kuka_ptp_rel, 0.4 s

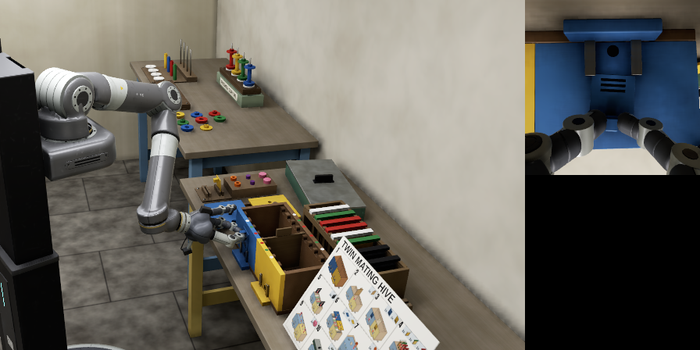R joints -20 102 -31 127 63 -119 6, 476 -226 108, 89 -29 -35, 34 94 7, 8, tips 0 -18 175, 30 97 176, 0 14 178, -30 103 174. Torso joints 931. Base. Camera -535 -1441 1083, 60 67 -44, 76 -64 6

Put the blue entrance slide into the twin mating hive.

PTP_REL {A1 -0.93, A2 0.13, A3 0.56, A4 -0.25, A5 -0.10, A6 2.16, A7 -3.33}
GRIP(0.0)
